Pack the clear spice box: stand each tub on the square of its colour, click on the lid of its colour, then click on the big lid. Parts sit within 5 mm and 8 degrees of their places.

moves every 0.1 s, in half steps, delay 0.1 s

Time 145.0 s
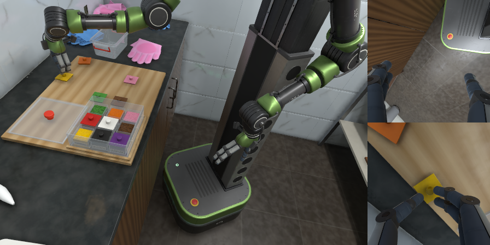C544 R390650463500600500574500433017t500482645i512517646m488516647e485586478 L570684388466593485585538536126t500575645i512426647m488426647e639577421

hold
hold
R504516501
R504530501t500504500i500496500m500495500
R504536501i500495500
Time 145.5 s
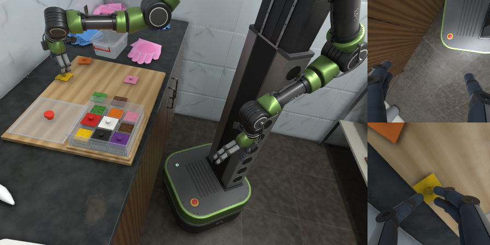C544 R391652463500600500574500433016t500483645i512516646m488516647e485586478 L570684388466593485585538536126t500575645i512426647m488426647e639577421

R502526500t500504500m500494500
Rt500504500i500495500m500494500
R502504500t500504500i500495500m500494500
Rt500499500i500498500m500494500
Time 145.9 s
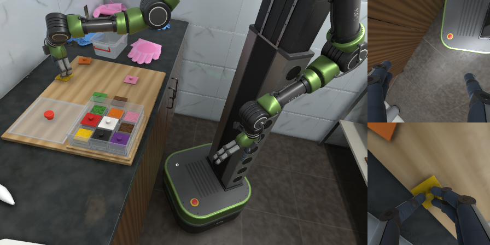C544 R390655463500600500574500433008t500486645i512512647m488510647e485585478 L570684388466593485585538536126t500575645i512426647m488426647e639577420

Rt500503499i500498499m500498499
Rt500508496i500495497m500495497
Rt500513494i500492496m500493496
R502500502t500513494i500491496m500491496
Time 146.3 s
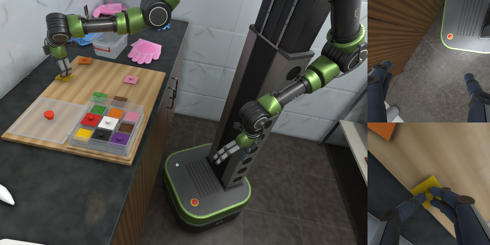C544 R391655463500600500574500433005t500487645i512510646m488508646e485585478 L570684388465593485585538536126t500575645i512426647m488426647e639577420

R504492499t500512495
R510484486
R521472466
R538462437
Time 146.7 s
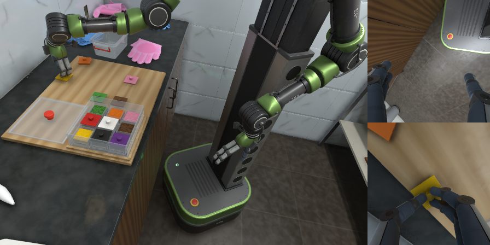C544 R391654461500600500574500433003t500488644i512510646m488508646e486586477 L570684388466593485585537536126t500575645i512426647m488426647e639577421

R553454408500498500500
R564450386
R570446373500496500500
R573450368
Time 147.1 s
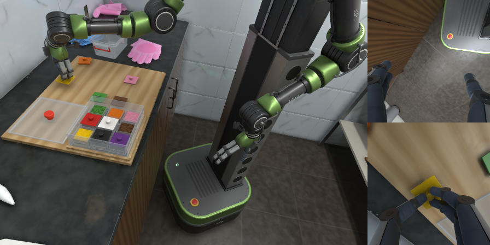C544 R399647447500600500575500433003t500488644i512510646m488508646e490588473 L570684388466593485585538536126t500575645i512426647m488426647e639577421

R574452364500496500500
R576456363
R576458363
R576464363500498498500
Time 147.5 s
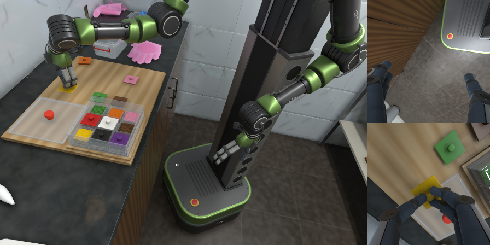C544 R412639422499600500576501435003t500488644i512510646m488508646e495587463 L570684388466593485585537536126t500575645i512426647m488426647e639577420

R576468361500496498500
R578474361
R578478361
R575486368500498500500
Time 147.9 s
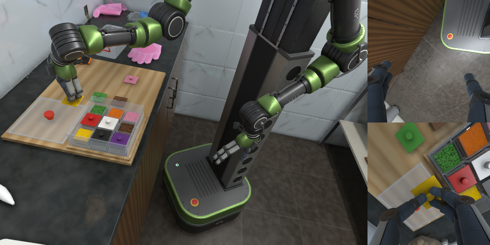C544 R425634400500600500577500436003t500488644i512510646m488508646e497582451 L570684388466593485585537536126t500575645i512426647m488426647e639577420

R569492379
R556502401498498500500
R543510428498498500500
R527512455
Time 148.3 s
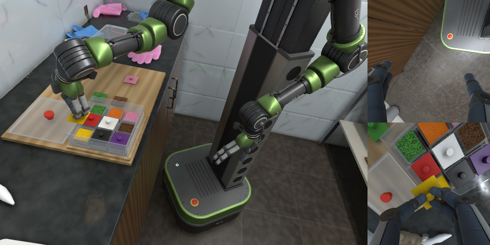C544 R434634382500600501577501437003t500488644i512510646m488508646e498576441 L570684388465593485585538536126t500575645i512426647m488426647e639577420

R515508479
R507502493
hold
hold
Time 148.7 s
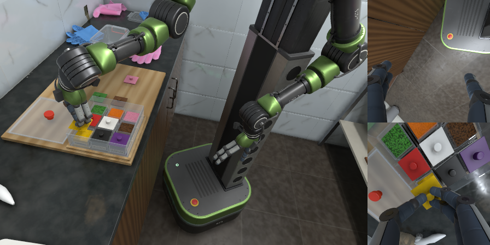C544 R436636379500600500578500437003t500488644i512510646m488508646e499574439 L570684388465593485585538536126t500575645i512426647m488426647e639577421

hold
hold
R501498504
R499498504
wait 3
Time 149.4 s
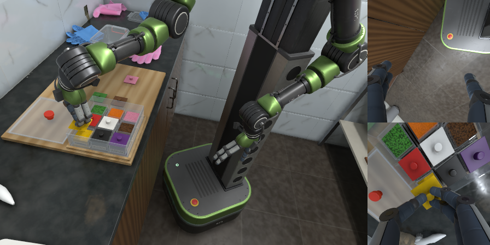C544 R436636379500600500578500437003t500488644i512510646m488508646e498574439 L570684388465593485585538536126t500575645i512426647m488426647e639577421

R503498504
hold
R503502504
R505518503493500509500
R507534503489500516500
R507542505487500516500
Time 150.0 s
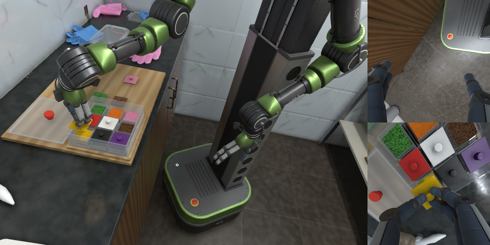C544 R436637379498600499578501437003t500488644i512510646m488508646e500577441 L570684388466593485585537536126t500575645i512426647m488426647e639577421

R502536502490500514500
R500528502
R500520502
R503512504
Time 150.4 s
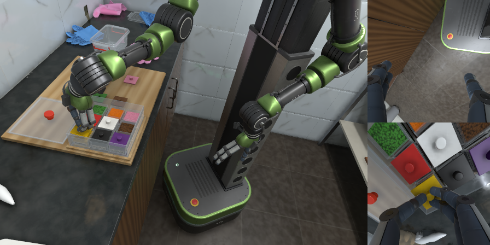C544 R436643379491599494578503437003t500488644i512510646m488508646e503580443 L570684388465593485585538536126t500575645i512426647m488426647e639577421

R505506505t500510496i500490496m500493497
R505506503505500493500
R500508502510500486500
R496512499511500484500
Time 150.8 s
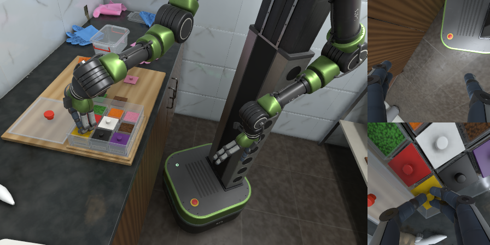C544 R437645379492600495578503437003t500488644i512510646m488508646e502578442 L570684388465593485585538536126t500575645i512426647m488426647e639577420

R493518497509500484500
R496524499
R498530502
R501538504t500511496i500492497m500492497
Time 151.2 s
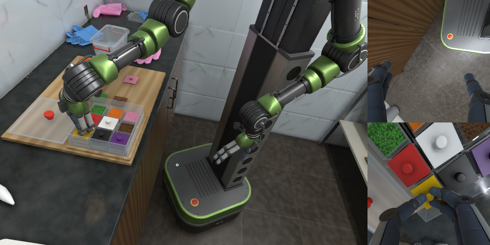C544 R436646379500600500578500437003t500488644i512510645m488507646e497572437 L570684388465593485585538536126t500575645i512426647m488426647e639576420

R501542504
hold
R501542504
hold
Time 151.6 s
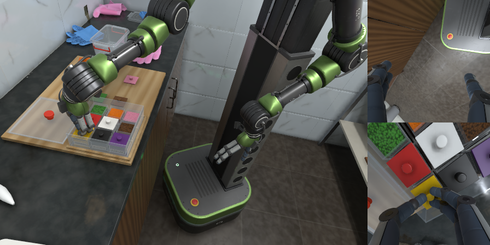C544 R436646379499600500578501437003t500488644i512510645m488507645e496571436 L571684389465592485585538536126t500575645i512426647m488426647e639577420

hold
R501542504
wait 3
R503522504
R503504504
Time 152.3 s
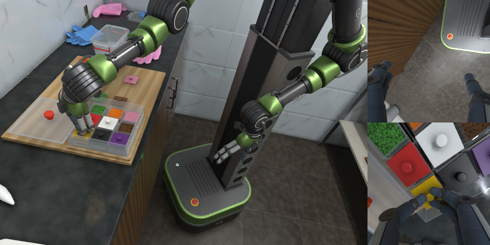C544 R436646378499600500578501437003t500489644i512510645m488507645e496570436 L571684389465593485585538536126t500575645i512426647m488426647e639577420

R503488504
R503478504
R503476504
R503480504500500500500
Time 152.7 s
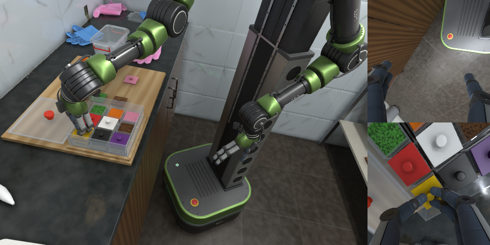C544 R435644378500600500578500437003t500489644i512511646m488508646e498573438 L570684388466593485585537537126t500575645i512426647m488426647e639577420

hold
hold
R500498502
hold
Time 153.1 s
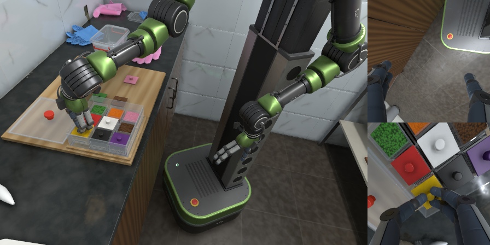C544 R436643379500600500578500437003t500489644i512511646m488508646e498573438 L570684388465593485585538536126t500575645i512426647m488426647e639577421

R500502502
R502508502500498500500
R504512501t500505498i500495498m500495498
R504514501t500501500i500499500m500499500
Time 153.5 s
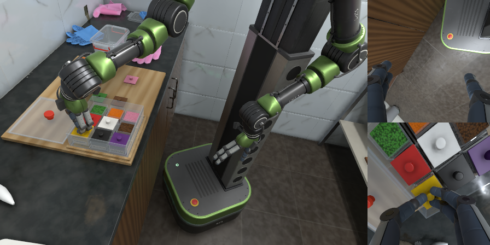C544 R436644379500600501578500438003t500489644i512511646m488508646e498573438 L570684388465593485585538536126t500575645i512426647m488426647e639576421

R502510502t500498500i500502500m500502500
Rt500498500i500503500m500503500
hold
Ri500501500m500501500
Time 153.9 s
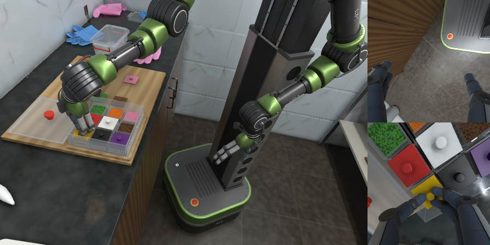C544 R436646378500600500578500438009t500486645i512514646m488511646e497572437 L570684388465593485585538536126t500575645i512426647m488426647e639577421

hold
Rt500501500
Rt500497500i500503500m500505500
R503490504t500494500i500505500m500510500
R503480504i500505500m500509500
R502466502
